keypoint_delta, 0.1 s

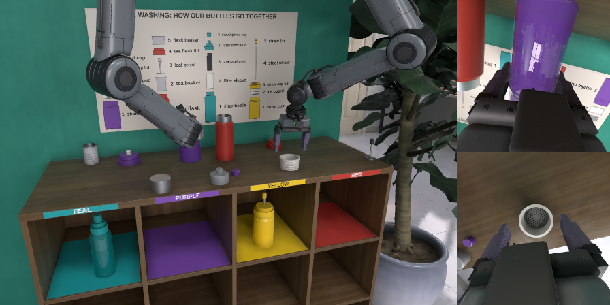R 220 373 1178, -6 97 23, 99 2 16, 94. L -153 339 1235, -9 26 96, -99 5 -11, 80. Base. Camera 1354, 0 32 95, 100 0 0

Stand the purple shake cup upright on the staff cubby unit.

R500502501503503491503499497 L502503503508496503489504499
